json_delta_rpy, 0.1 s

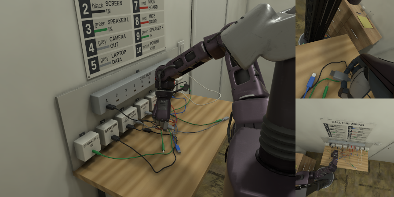R 358 -378 983, 8 -23 -97, -16 96 -24, 6, tips 12 26 90, 15 51 92, 5 38 52, -9 36 46, -19 35 43. Base. Camera 116 313 1422, 38 -84 -40, -92 -39 -5

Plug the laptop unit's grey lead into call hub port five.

{"arm": {"position": {"x": -0.4, "y": 0.2, "z": 0.3}, "grip": 0.00}, "base": {"forward": -18.3, "left": -4.2, "turn_left": 1.7}}
